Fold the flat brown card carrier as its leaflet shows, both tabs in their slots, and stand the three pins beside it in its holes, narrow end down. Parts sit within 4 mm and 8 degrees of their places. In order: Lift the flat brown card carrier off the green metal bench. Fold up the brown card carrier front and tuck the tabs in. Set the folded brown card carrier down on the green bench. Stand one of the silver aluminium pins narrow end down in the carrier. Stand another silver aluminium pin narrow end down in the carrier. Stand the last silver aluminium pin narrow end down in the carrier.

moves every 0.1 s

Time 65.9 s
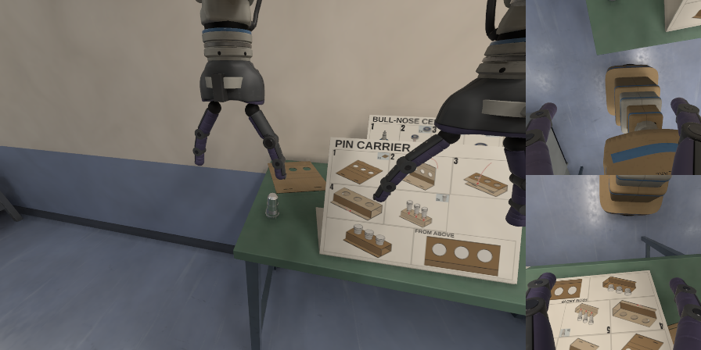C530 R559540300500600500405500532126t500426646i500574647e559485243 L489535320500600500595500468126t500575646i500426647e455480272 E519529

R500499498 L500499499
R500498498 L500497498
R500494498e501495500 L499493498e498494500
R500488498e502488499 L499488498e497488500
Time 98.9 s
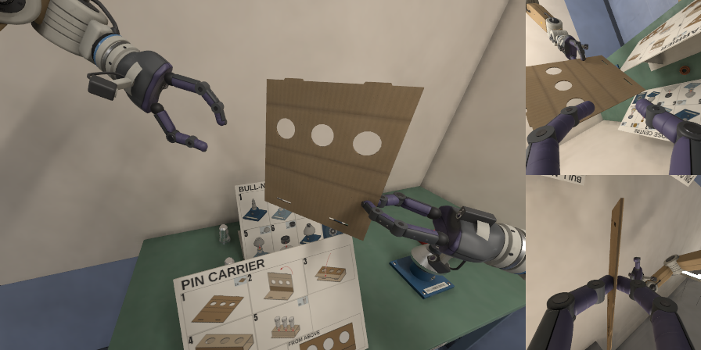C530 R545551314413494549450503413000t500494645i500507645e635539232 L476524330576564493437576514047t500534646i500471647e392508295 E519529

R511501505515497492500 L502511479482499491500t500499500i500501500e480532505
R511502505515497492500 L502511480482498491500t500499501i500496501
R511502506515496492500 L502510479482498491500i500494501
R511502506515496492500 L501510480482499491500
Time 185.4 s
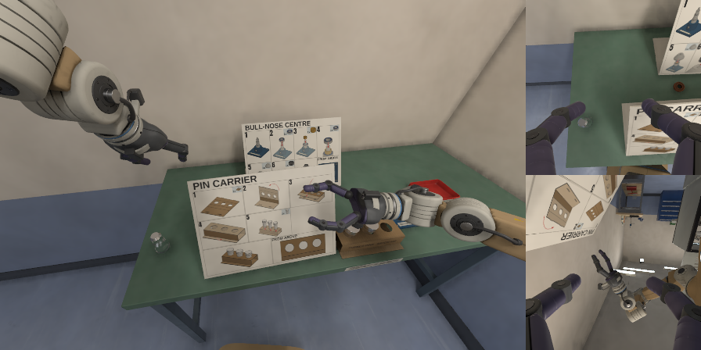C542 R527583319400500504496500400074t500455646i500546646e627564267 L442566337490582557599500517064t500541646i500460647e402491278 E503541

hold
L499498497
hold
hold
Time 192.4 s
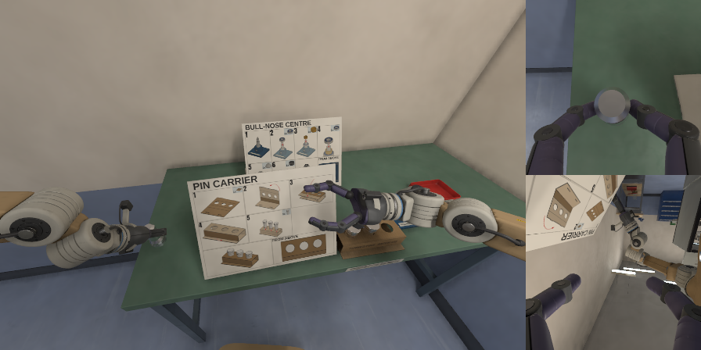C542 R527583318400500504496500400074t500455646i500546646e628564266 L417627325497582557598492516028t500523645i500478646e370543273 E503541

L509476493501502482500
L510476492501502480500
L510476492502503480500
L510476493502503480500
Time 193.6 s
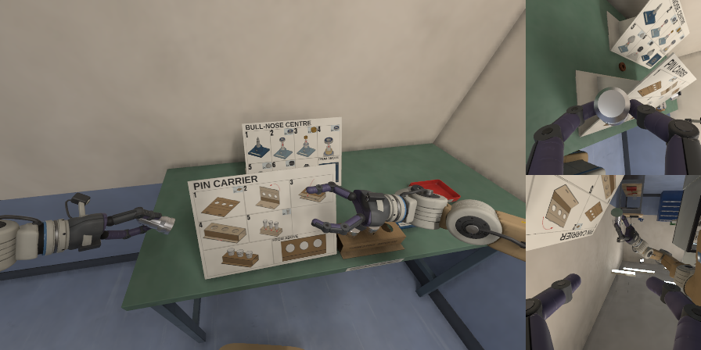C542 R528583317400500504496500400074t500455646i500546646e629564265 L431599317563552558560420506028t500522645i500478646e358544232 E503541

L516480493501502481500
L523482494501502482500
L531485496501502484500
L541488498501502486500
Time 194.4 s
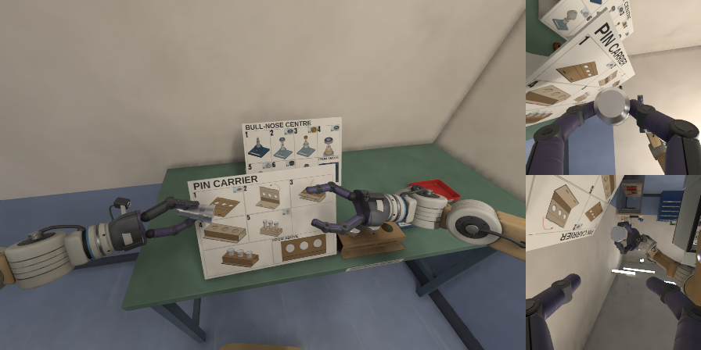C542 R528583317400500504496500400074t500455646i500546646e629564265 L462588316581519555522402502028t500522645i500478646e361549254 E503541

L558492500501501490500
L558492500501501490500
L557492500501501490500
L554493499501500491500
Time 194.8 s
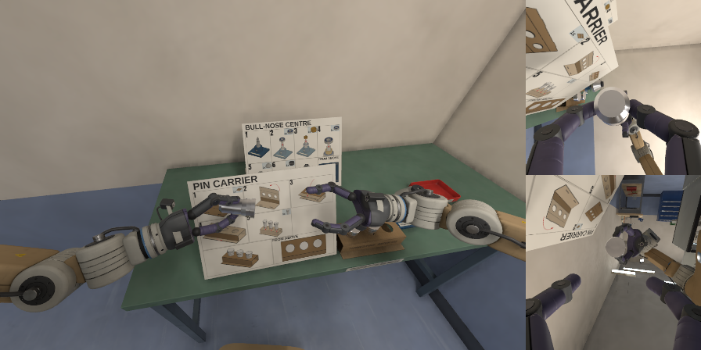C542 R528583317400500504496500400074t500455646i500546646e629564265 L486585317584506554507400501028t500522645i500478646e375562275 E503541

L550495499501500493500
L539497498501500496500e537520523
L525497497
L512498497
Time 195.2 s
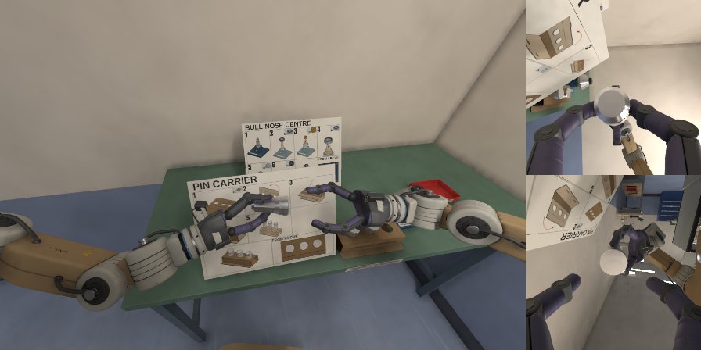C542 R528583317400500504496500400074t500455646i500546646e628564264 L502584317584500554500400500028t500522645i500478646e389571285 E503541

L504499498500500500500
hold
hold
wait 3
L498498498
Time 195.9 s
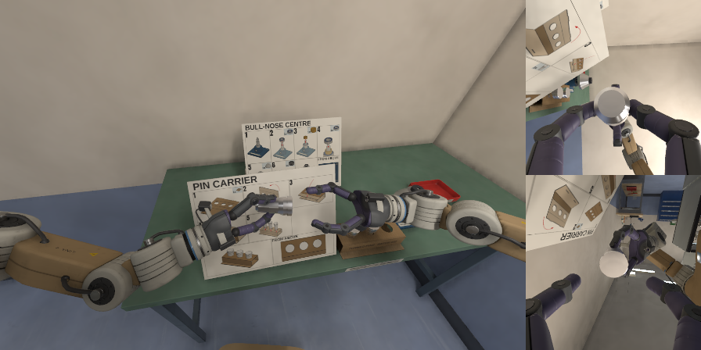C542 R528583317400500504496500400074t500455646i500546646e629564264 L503584317584500554500400500028t500522645i500478646e391572285 E503541

hold
hold
hold
R492499499500501500500t500506500i500495500
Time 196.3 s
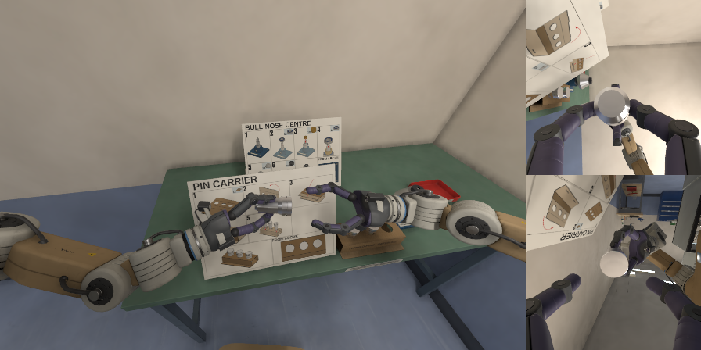C542 R528583317400500504496500400074t500455646i500546646e629564264 L503584317584500554500400500028t500522645i500478646e390572285 E503541

R484500499
R475501499i500495500 Lt500474489i500538480
R470501499t500504500i500495500
R470500499i500495500
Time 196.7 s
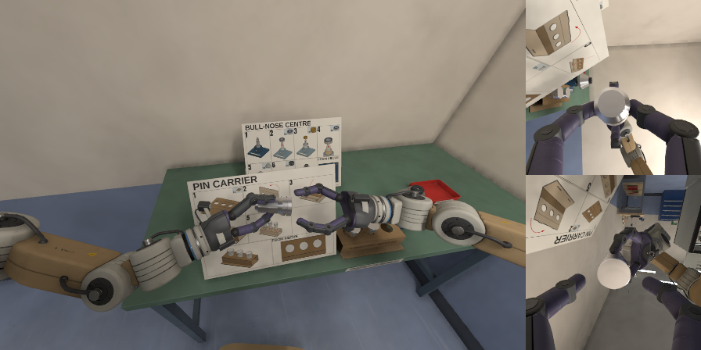C542 R520584317400500504496500400063t500461646i500540646e625567268 L503584317584500554500400500028t500522645i500478646e390572285 E503541

R473499500t500511499i500484498
R481498500t500503500i500495500
R487498500t500498501i500502501
hold
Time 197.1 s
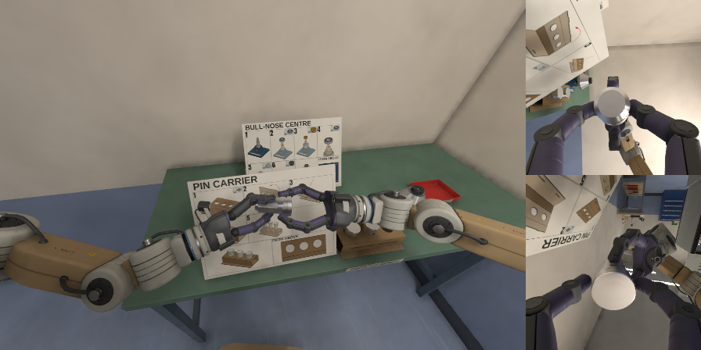C542 R511584318400500504496500400050t500466646i500533646e620569272 L503584317584500554500400500028t500522645i500478646e391572285 E503541

hold
Rt500499500
R500499498499500500500t500505500i500495500
hold
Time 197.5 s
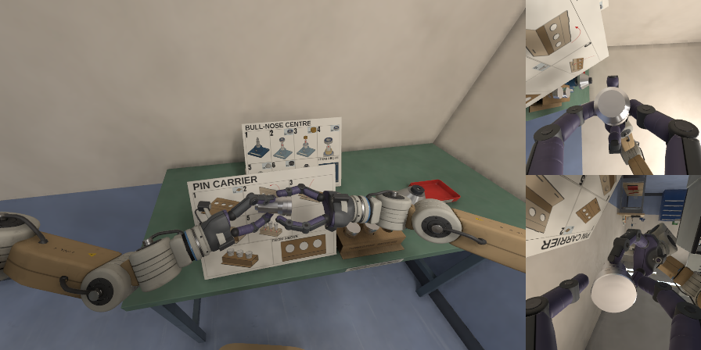C542 R511584318400500504496500400056t500464646i500536647e620569272 L503584317584500554500400500028t500522645i500478646e391572285 E503541

Rt500505500i500494500
R499498499t500506500i500494500
Rt500506500i500494500
Rt500506500i500494500
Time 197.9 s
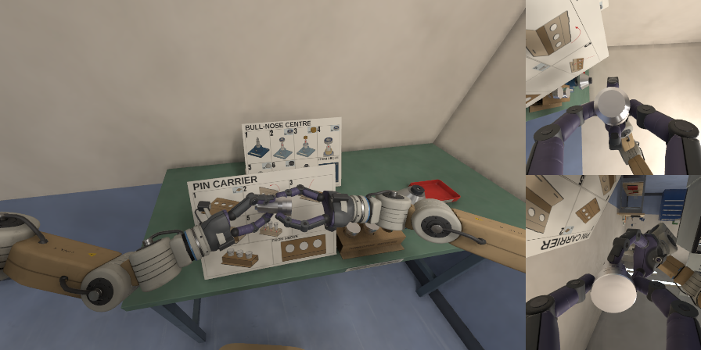C542 R510584318400500504496499400041t500471646i500529647e620569272 L503584317584500554500400500028t500522645i500478646e391572285 E503541

Rt500506500i500494500
Rt500506500i500494500
Rt500506498i500491497
Rt500516494i500475491
Rt500525489i500463482
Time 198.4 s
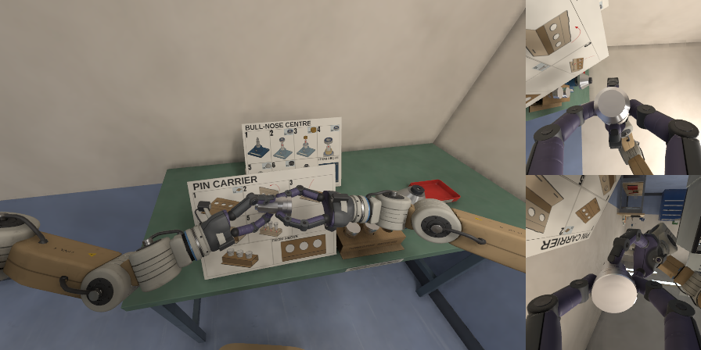C542 R510584318400500504496499400032t500476646i500525647e620569272 L503584317584500554500400500028t500522645i500478646e391572285 E503541

Rt500527488i500461481
Rt500527488i500460480
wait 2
L499499499t500487495i500521492
Lt500500501i500501500
Lt500502500i500498500
Lt500504500i500497500
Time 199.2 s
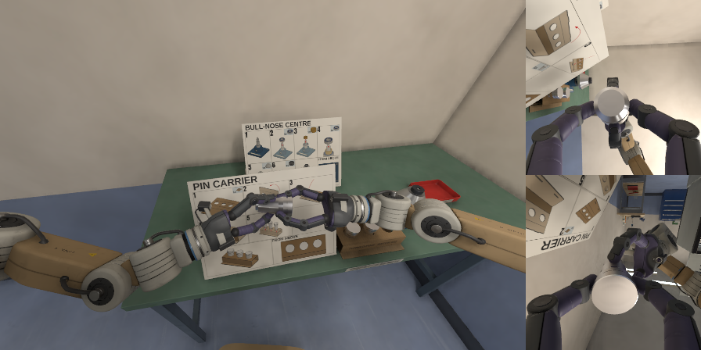C542 R510584318400500505495499400031t500477646i500524646e620569272 L503584317584500554500400500032t500524646i500475647e391572285 E503541

Lt500510500i500491500
Lt500510500i500490500
Lt500507500i500492500
Li500497500
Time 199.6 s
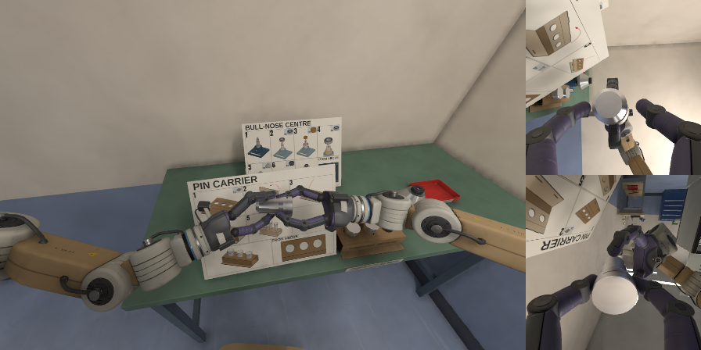C542 R510584318400500504496499400031t500477645i500524646e620569272 L503584317584500554500400500053t500534646i500466647e391572285 E503541

hold
hold
L495499499t500506500i500494500
L486499499
L473498500t500505500
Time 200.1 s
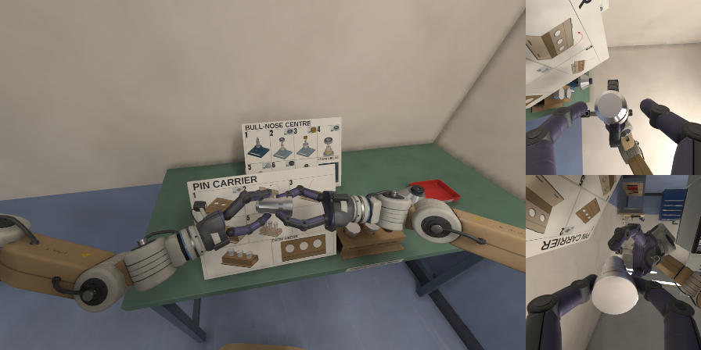C542 R510584318400500504496499400031t500477645i500524646e620569272 L499584317584500554500400500062t500540646i500461647e388571284 E503541

L460496501
R503499499500500498500 L454495501
R509500501500500496500 L454493501e464472471
R520501503500500491500 L462493501
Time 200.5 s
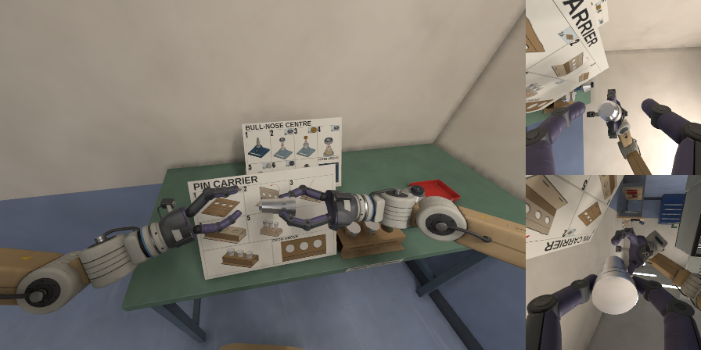C542 R513585318400504504496499400031t500477645i500524646e622568272 L481582318584500554500400500064t500540646i500460647e374562273 E503541

R532503505499500486500 L475494501
R540505507499500482500 L486497500
R544505509499500481500
R545505509499500480500
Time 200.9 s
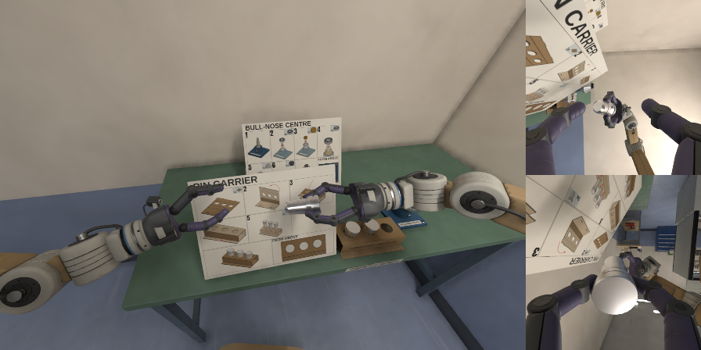C542 R530588322404529505495500400031t500477645i500524646e628557270 L476581318584500554500400500064t500540646i500460647e368558267 E503541

R544506508499500480500
R543505508499499480500
R544505509499499479500
R544505509499500479500
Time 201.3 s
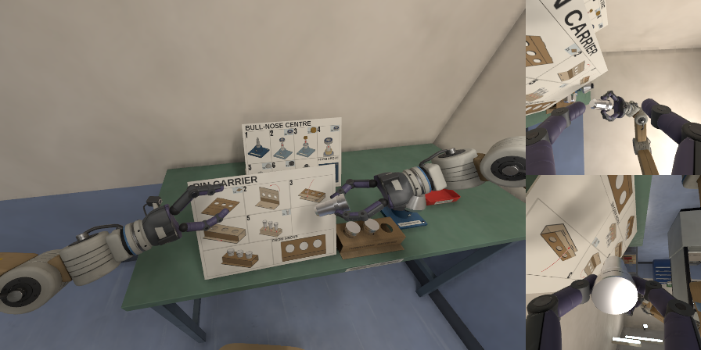C542 R548592326416555504495500400031t500477645i500524646e630546269 L476581318584500554500400500064t500540646i500460647e368558267 E503541

R543506509499500479500
R542506508498500479500e490471512
R542506508498500479500
R541507509499499479500
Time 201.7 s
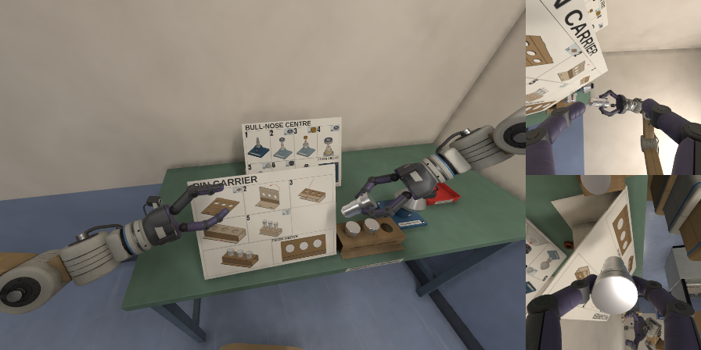C542 R567596330435576503495499400031t500477645i500524646e627535272 L476581318584500554500400500064t500540646i500460647e368558267 E503541

R540509510499499478500
R539511510499500478500
R538513510499500478500
R537514510499499479500
